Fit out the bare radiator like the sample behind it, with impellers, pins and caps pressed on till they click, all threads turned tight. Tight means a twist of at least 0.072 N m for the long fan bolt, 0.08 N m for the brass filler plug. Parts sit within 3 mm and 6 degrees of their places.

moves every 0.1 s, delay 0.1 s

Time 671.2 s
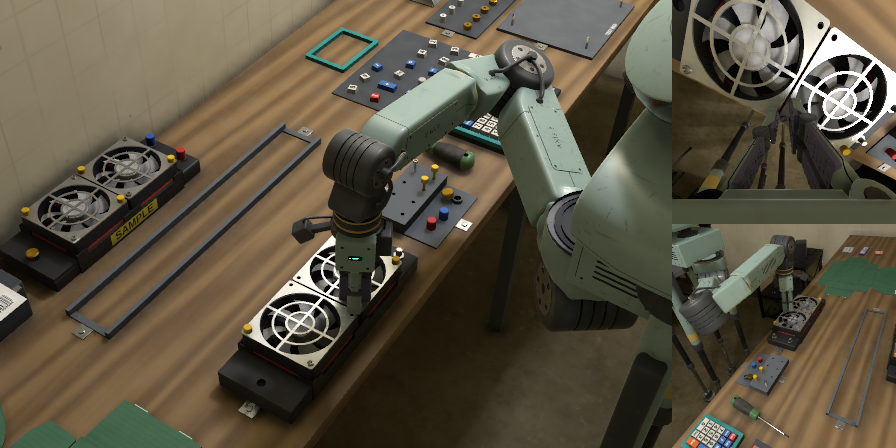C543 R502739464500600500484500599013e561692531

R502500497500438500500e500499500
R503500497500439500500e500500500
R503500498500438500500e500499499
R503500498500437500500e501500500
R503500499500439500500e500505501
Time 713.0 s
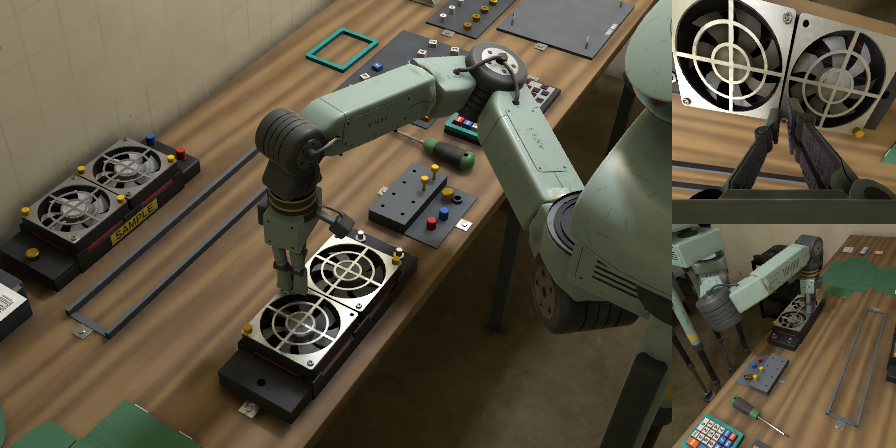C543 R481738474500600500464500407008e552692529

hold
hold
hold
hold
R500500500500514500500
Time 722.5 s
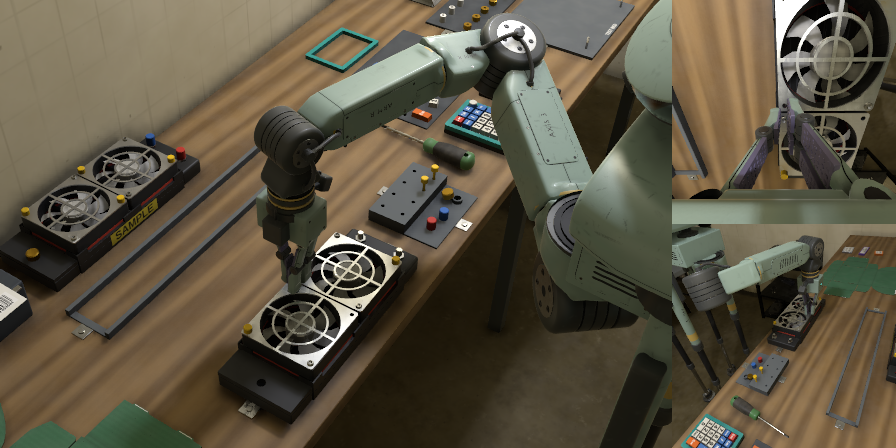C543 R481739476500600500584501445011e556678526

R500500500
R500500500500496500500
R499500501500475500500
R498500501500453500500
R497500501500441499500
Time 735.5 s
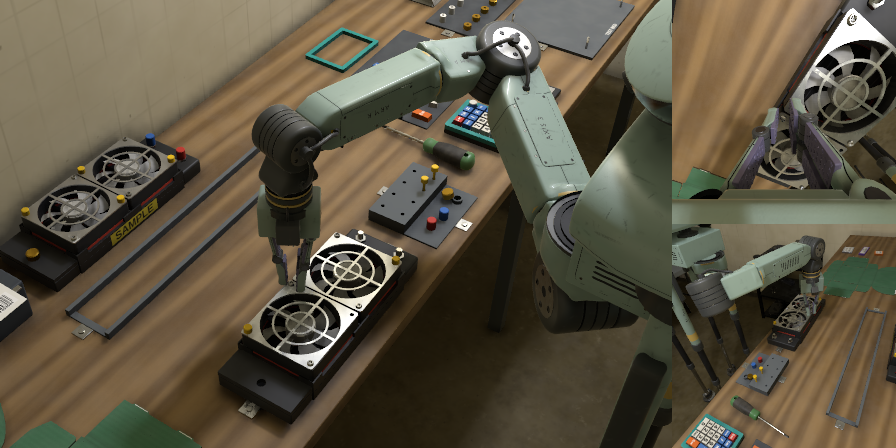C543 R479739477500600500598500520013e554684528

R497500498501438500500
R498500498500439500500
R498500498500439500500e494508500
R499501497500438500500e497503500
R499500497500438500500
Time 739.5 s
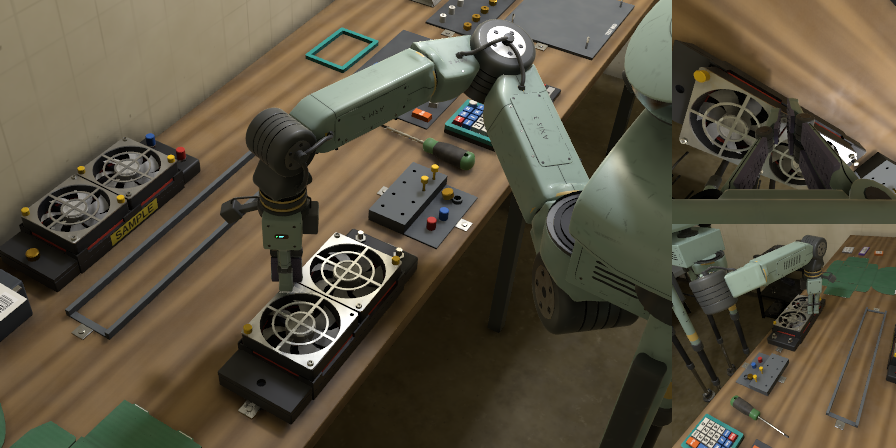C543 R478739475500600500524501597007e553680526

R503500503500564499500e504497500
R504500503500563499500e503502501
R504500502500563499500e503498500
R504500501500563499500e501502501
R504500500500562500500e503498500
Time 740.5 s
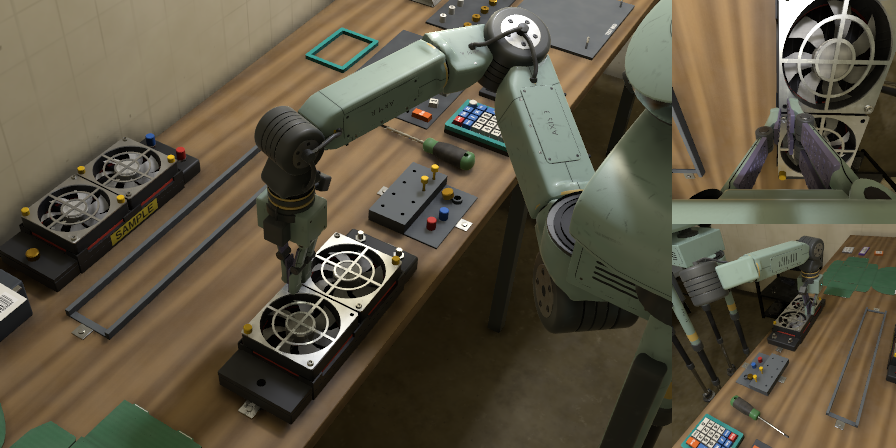C543 R481739476500600500584500445007e557675525

hold
R500500500500500500510
R500499500500500500506
hold
R500500500
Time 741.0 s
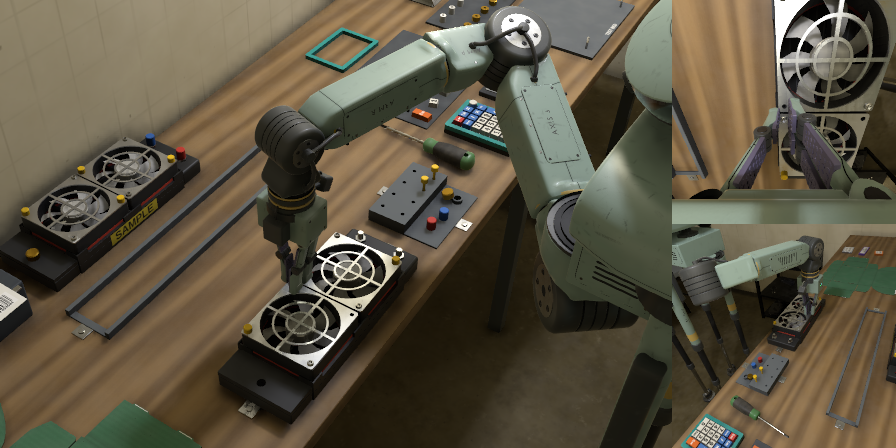C543 R481739476500600500583500445013e557674525

R500500500500496500500
R499500500500477500500
R497499501500457500500
R497500501500445500500
R497500500500444500500e491523506
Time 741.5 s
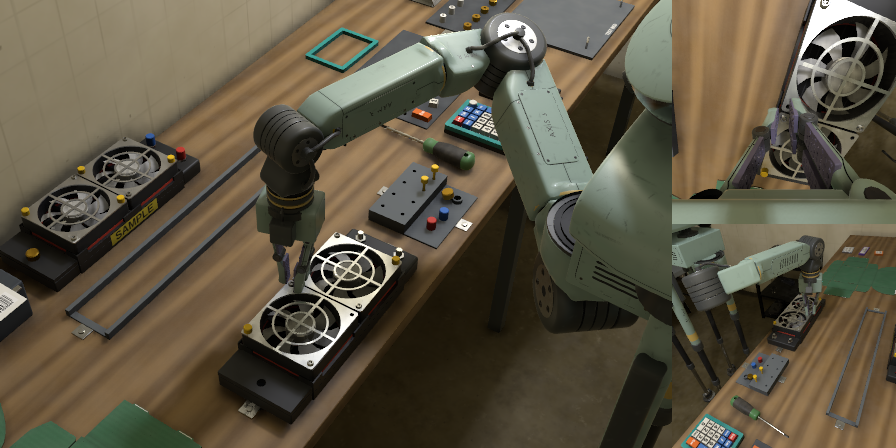C543 R480739477500600500600500493013e555680527

R497500499500443500500
R497500499501443500500
R498501498501444500500
R498500498500443500500e490520502
R498500498500444500500
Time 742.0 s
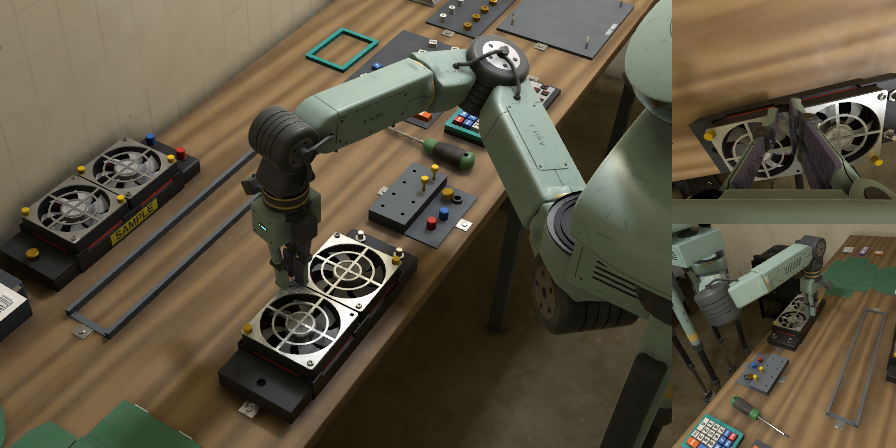C543 R479739476500600500558500581013e551690529

R499500497500444500500e497500499
R500500497500444500500
R500500497501445500500e497503500
R500502497500444500500e498499499
R501502497500448500487
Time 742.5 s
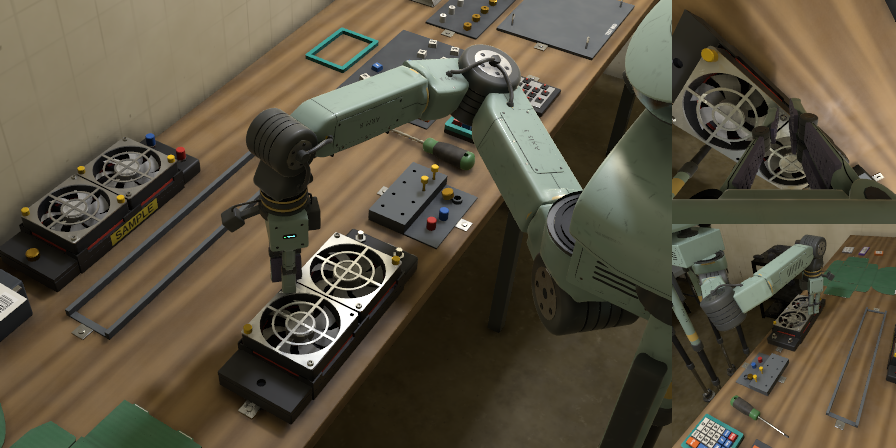C543 R478739474500600500461500592013e549692528

R502501499500467500500
R501501500500486500500
hold
hold
hold
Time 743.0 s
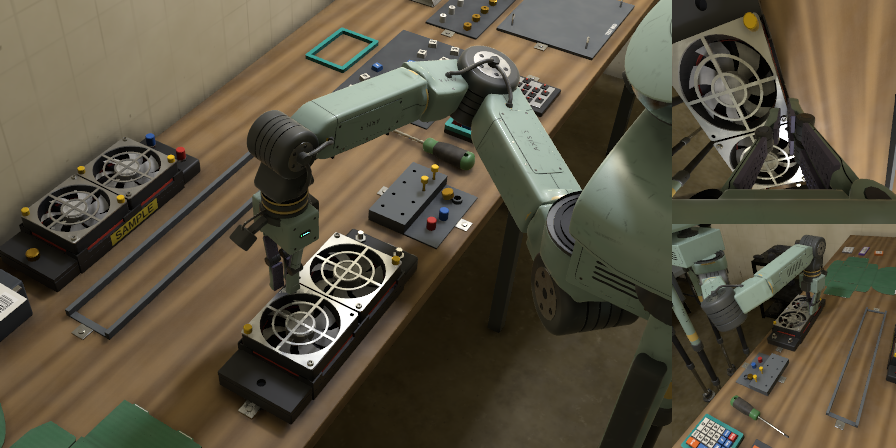C543 R479739474500600500435500576008e549693529

hold
hold
R500501500500504500500
R500501501500523500500
R499501502500543500500
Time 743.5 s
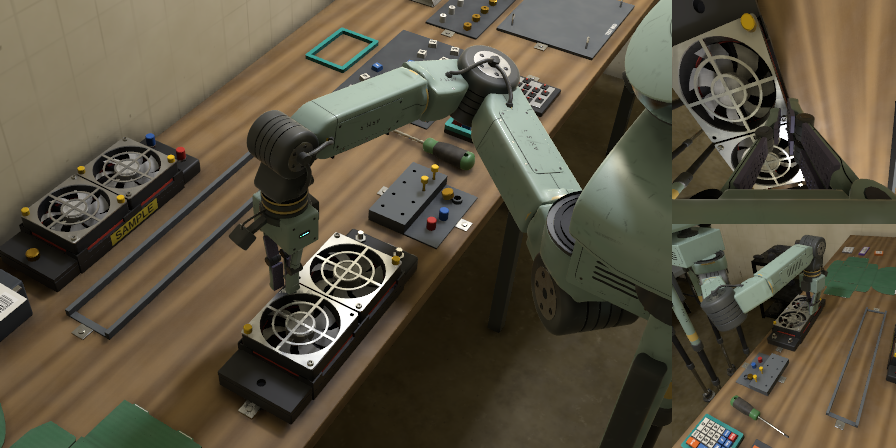C543 R478739474500600500440500580007e549693529

R499501503500554500500
R500501503500557500500
R500501503500556500500
R501500503500556500500
R501500503500555500500
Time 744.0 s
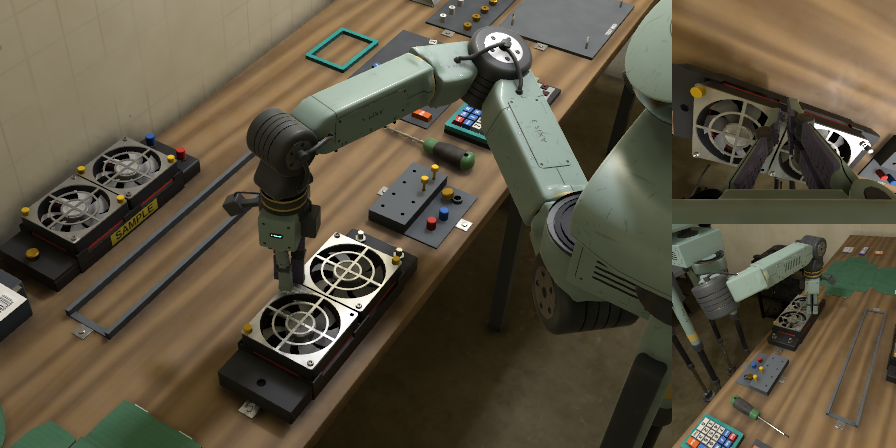C543 R478739475500600500542500591007e553682527

R502500503500556500500e504495499
R502500503500557500500e503500501
R503500502500557500500e501506502
R503500502500557500500e503499500
R504500501500557499500e504494499
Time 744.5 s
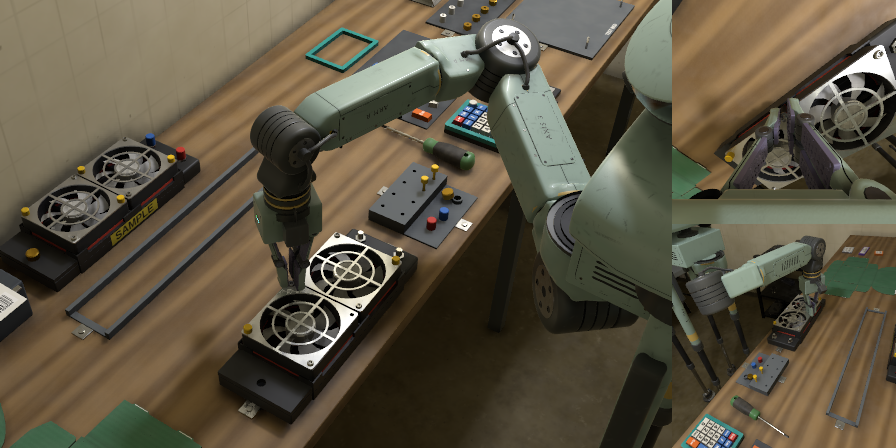C543 R479739476499600500599501514008e555681527

R504500500500558499500e502497500
R503500499500552500500e502496499
R502500499500533500500
R501500500500513500500
hold
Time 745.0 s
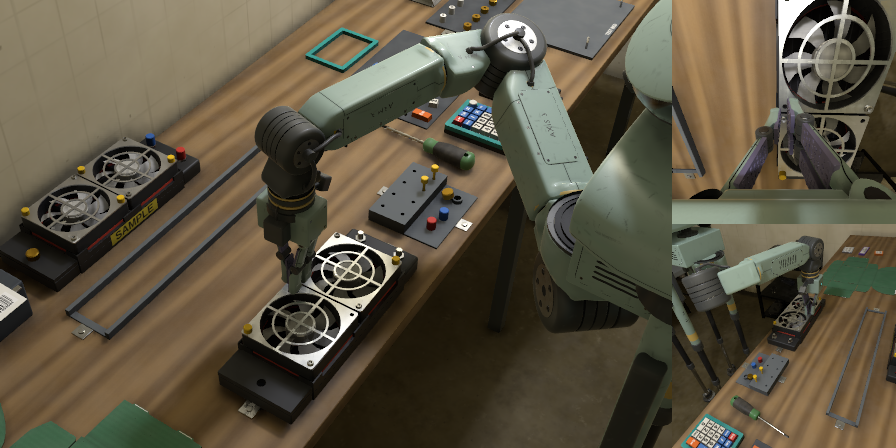C543 R481739476500600500584500445007e556678526

hold
R500500500500500500510
R500500500500500500507
hold
hold
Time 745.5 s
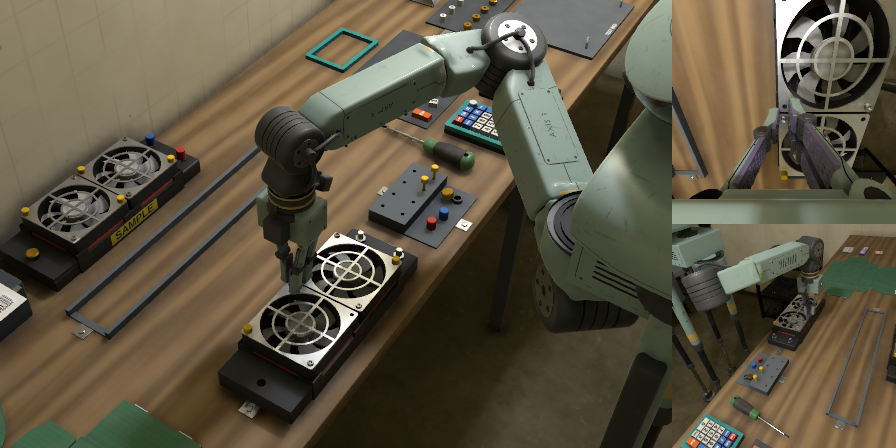C543 R481739476500600500584500445014e556678526

hold
R500497500
R500493499500499500500
R500491498500491500500
R501493496500482500500
R501496493500469500500
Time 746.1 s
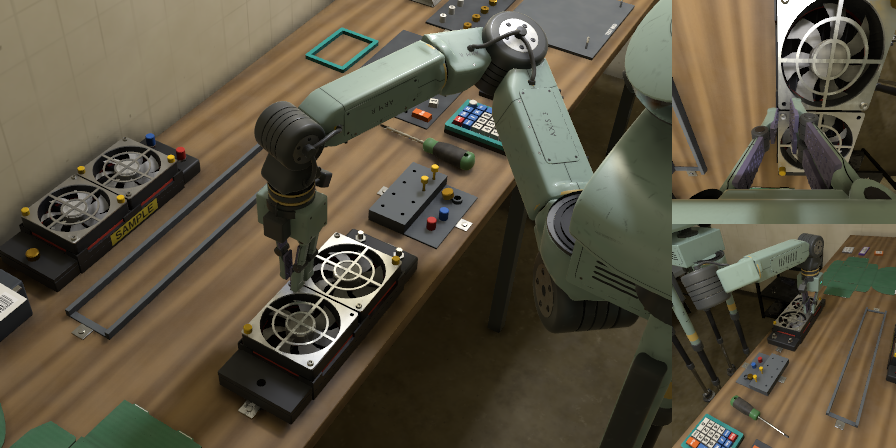C543 R481736476500600500588500452014e556678526

R502499491500458499500
R502500490500452499500e488520504
R502500490500452500500
R502500490500452500500
R502500490500452500500
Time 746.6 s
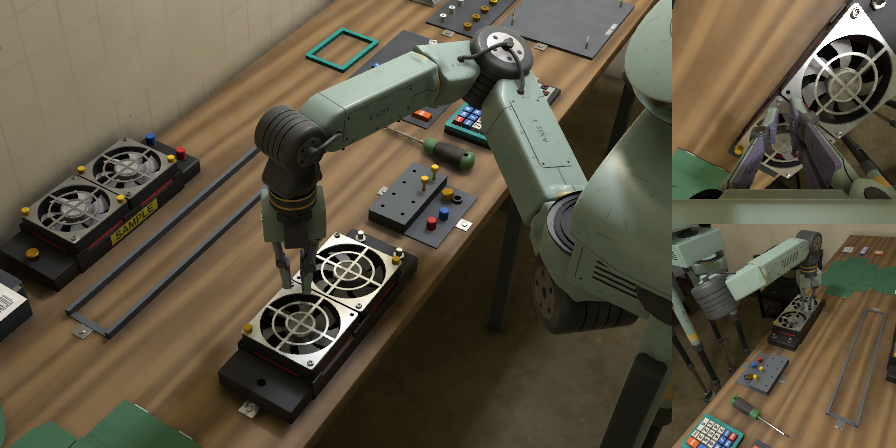C543 R482736471500600500596500528014e551686527

R502501489500450500500
R503500489500451500500e495501499
R503500489500451500500e495499498
R503500490500450500500e493503498
R502501490500451500500e495499498
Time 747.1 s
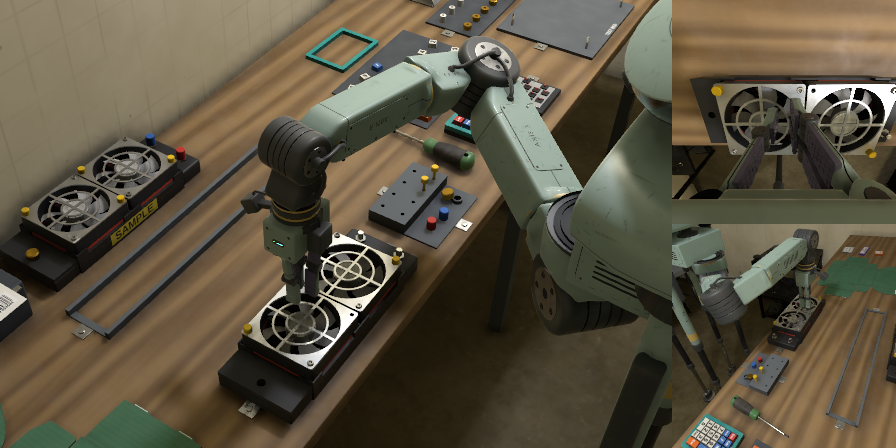C543 R483736465500600500539500592014e547689527

R502500490500451500500e494500498
R502499489500452500500e492503498
R502500489500450500500e494499498
R502501490500451500500e494500498
R502500490500451500500e494499497
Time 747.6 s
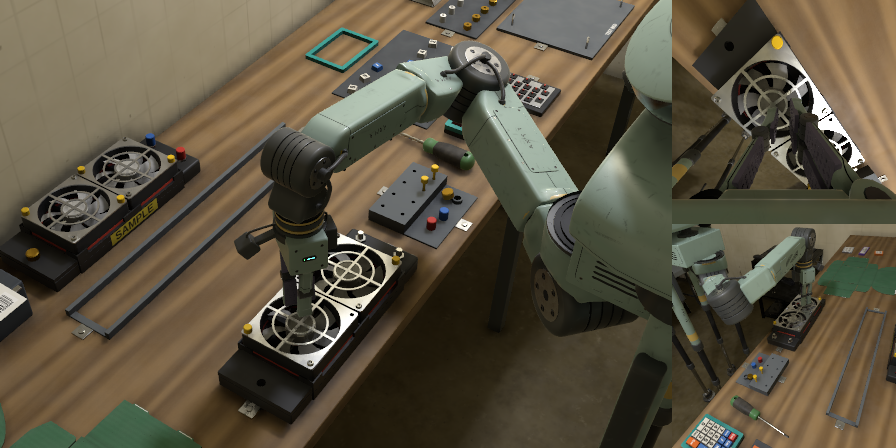C543 R484736460500600500452500588014e544689526

R502500490500452500500e494499497
R502500490500451500500e492504498
R502500490500451500500e493502498
R502500490500451500500e494498497
R503500489500451500500e492503497
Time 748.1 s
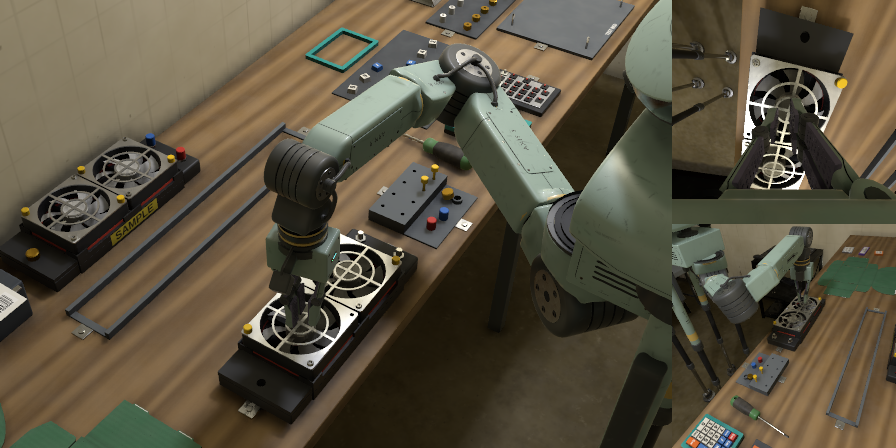C543 R485736455500600500402500518014e540689524

R503500489500451500500e493498496
R502501490500451500500e493498496
R502500490500450500500e491502496
R502500490500452500500e493499496
R502500490500452500500e492501496
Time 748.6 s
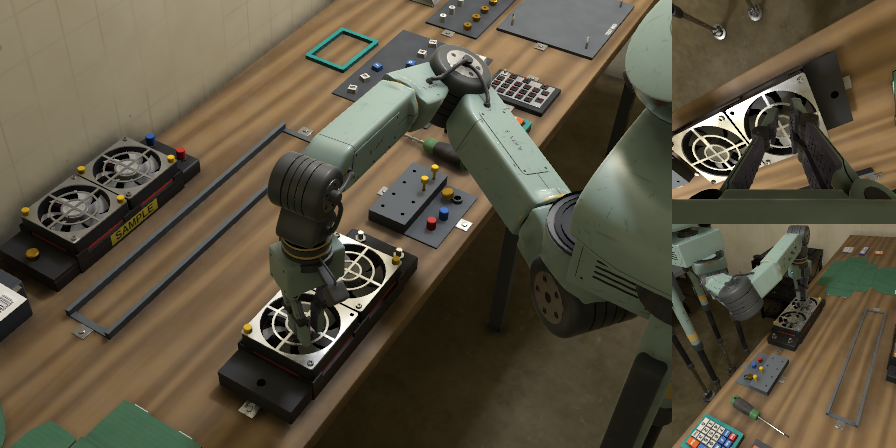C543 R487736449500600500425500434014e536689523

R502500490500451500500e493499496
R502500489500450500500e493498496
R502500490500451500500e491503496
R503500490500451500500e493498495
R502501490500453500500e493498495
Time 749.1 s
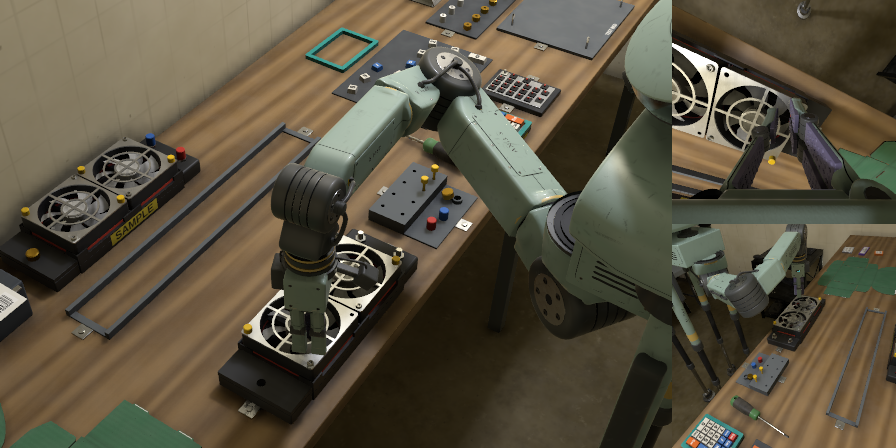C543 R488736444500600500503500400014e532689521

R502500490500455500500e489506495
R502500492500464500500e489512497
R501500495500474500500
R501501498500486500500
R500502499
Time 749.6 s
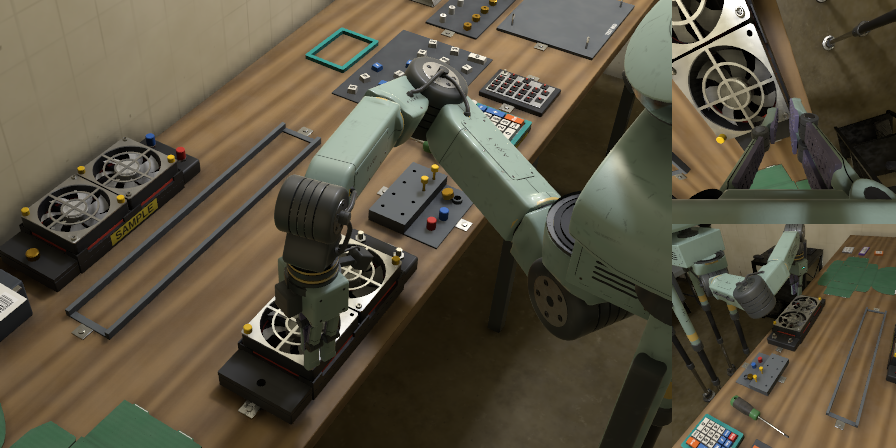C543 R489736440500600500563500422014e528693519

hold
R500501500
hold
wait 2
R499503500500493500500
R499506500500485500500
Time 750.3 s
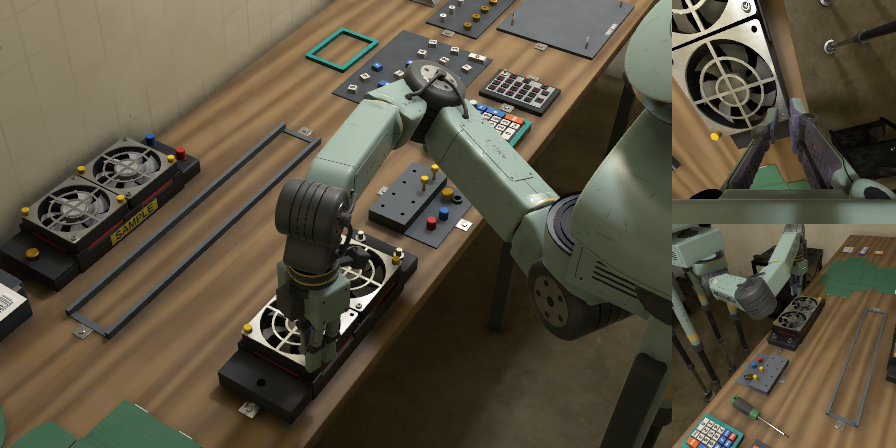C543 R489737440500600500565500424014e528694519

R499506500500482500500
R499504501500483500500
R499503501500489500500
R500502500500496500486
hold
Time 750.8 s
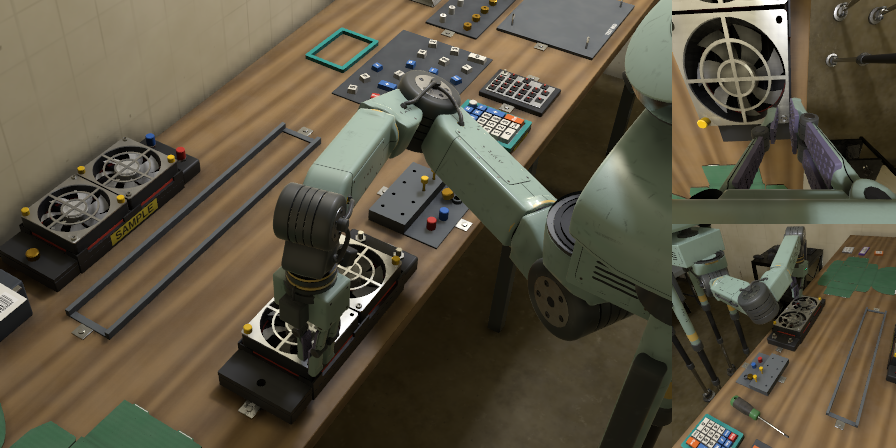C543 R488739440500600500582500443014e527698519

R500501500
R500501500
hold
hold
hold
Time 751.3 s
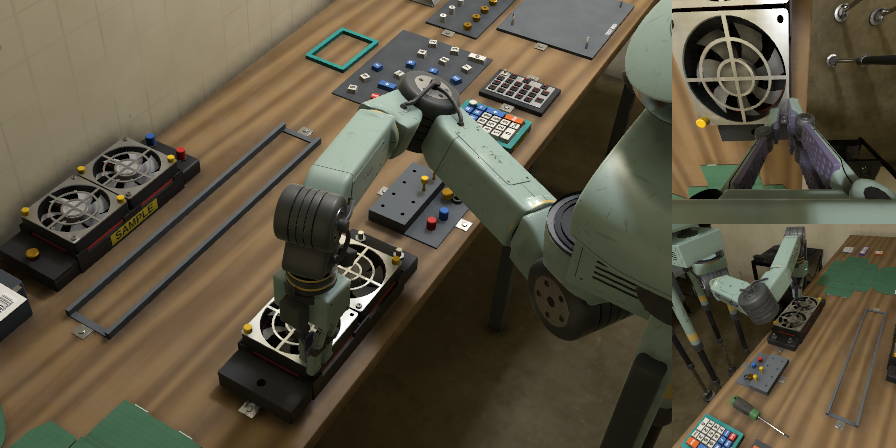C543 R488739440500600500582500443008e527698519

hold
R500501500500504500500
R501501499500525500500
R502501498500548500500
R502501497500560500500
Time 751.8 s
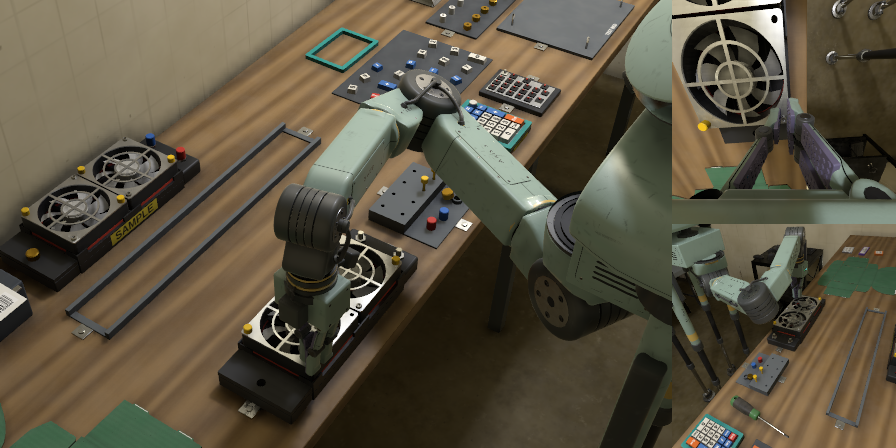C543 R488739440500600500567500426008e528694519

R502501497500562499500
R501501497500562499500e508471496
R500501497500561500500
R499501496500563500500e505478495
R498501497500563500500e501490497
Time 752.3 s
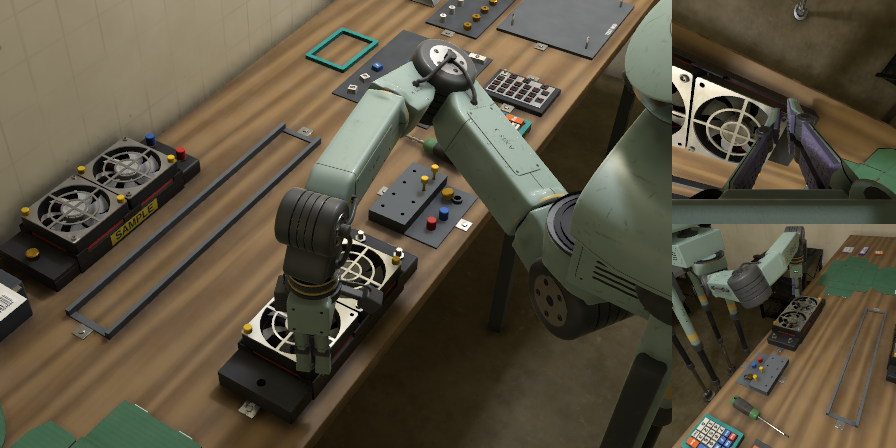C543 R489739438500600500463500407007e531680517

R498501497499562500500e497501498
R497501498499563500500e498501499
R496501499500563500500e497504501
R496501500500562500500e499497498
R496501500500563500500e499499499
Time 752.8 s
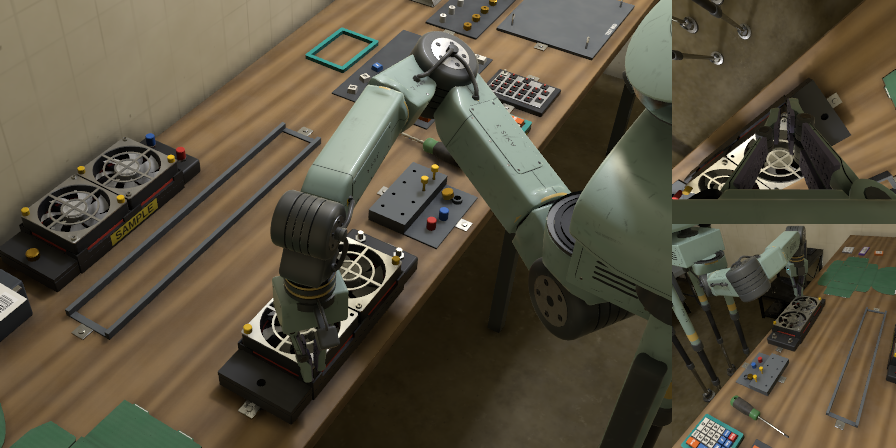C543 R487739437501600500400501492007e530680516

R497501501500562501500e500500500
R497501502500562501500e499503500
R497501503500563500500e502499501
R498501503500562500500e502499501
R499501503500561500500e501503502
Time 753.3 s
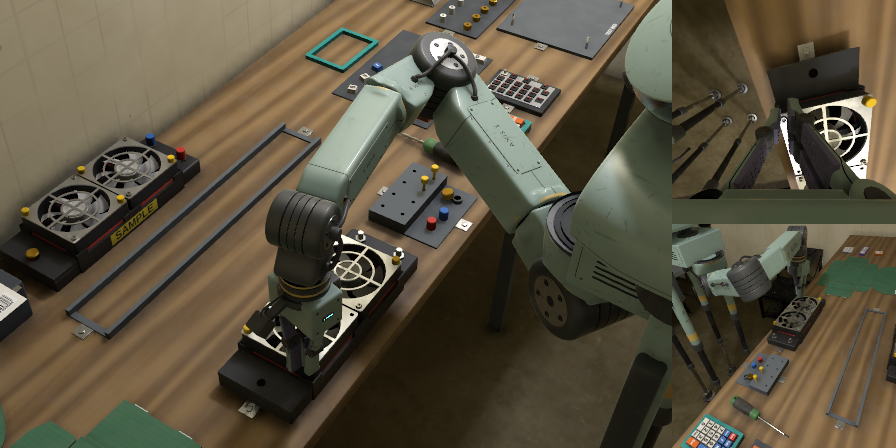C543 R486739438500600500450500586008e531679516

R499501503500562500500e502501502
R500501503500562500500e503500502
R501501503500561500500e504498501
R502501503500562500500e502503502
R503501502500562500500e503501502
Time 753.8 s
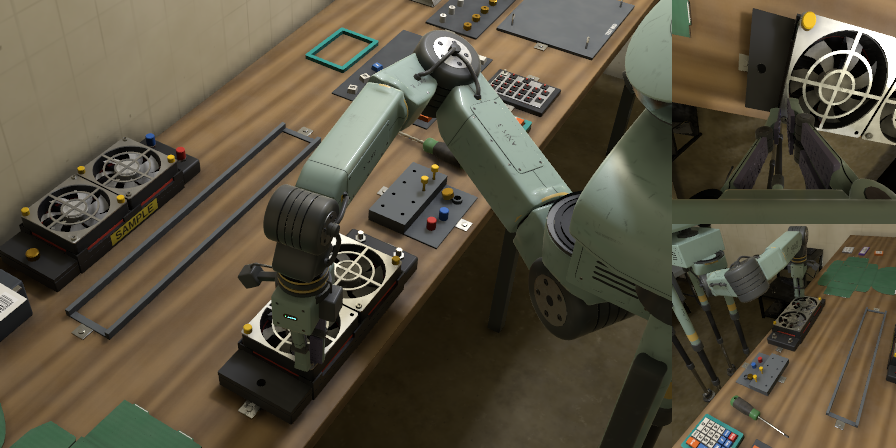C543 R486739440500600500554500584007e532680517

R503501501500563500500e502503503
R503501501500563500500e505494500
R503501501500559500500
R502500500500536500500
R500501500500514500500
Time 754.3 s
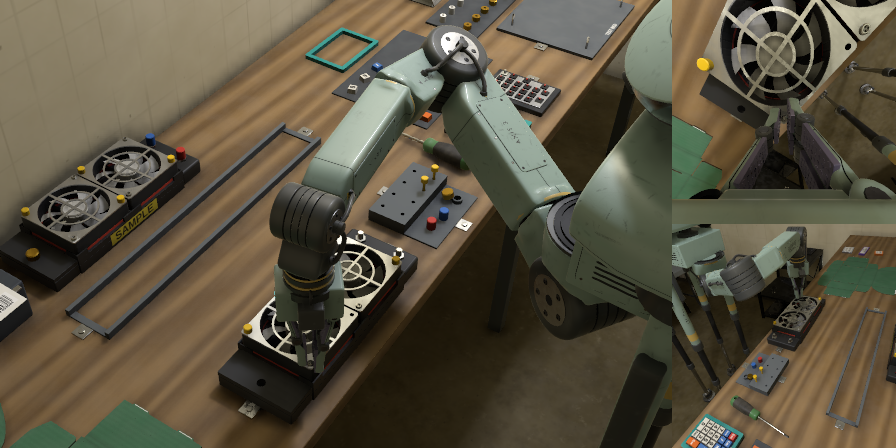C543 R487739440500600500600500493007e535675517

hold
R500501500500501500500
hold
hold
R500501500500500500510
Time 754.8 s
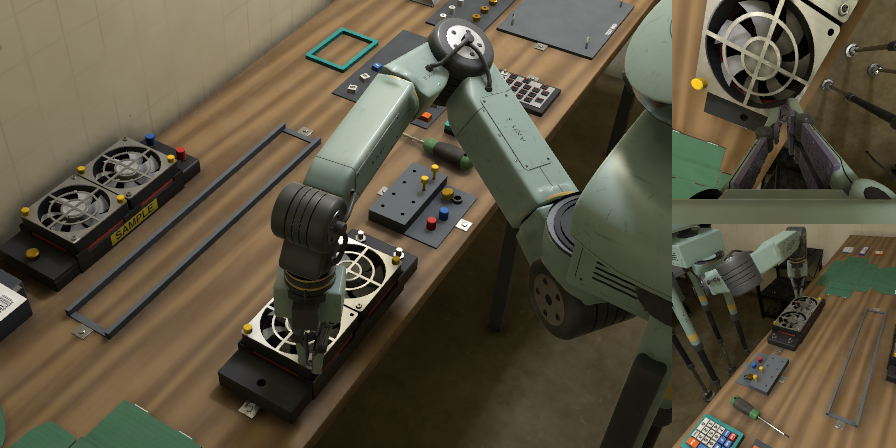C543 R487739440500600500599500487007e535675517

R500501500500500500507
hold
R500501500
R500500500
R500497500
